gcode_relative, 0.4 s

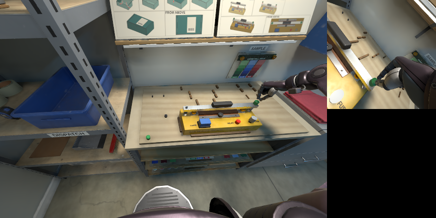R 489 -510 177, 0 0 -100, 97 26 0, 0, tips 13 33 105, 14 45 106, 5 37 62, -8 34 55, -18 33 50. Base. Camera 128 -9 546, 66 -4 -75, -7 -100 0

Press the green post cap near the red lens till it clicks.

G91 G1 X0.7 Y-0.4 Z-4.5 A-0.2 B-0.2 C0.0 S0.0
M100 (thumb) 0.8 7.3 -2.6
M100 (index) 1.3 -7.7 -2.7
M100 (middle) 0.0 0.0 -2.0
M100 (ring) 0.1 0.5 -1.3
M100 (little) 0.5 0.2 -1.4
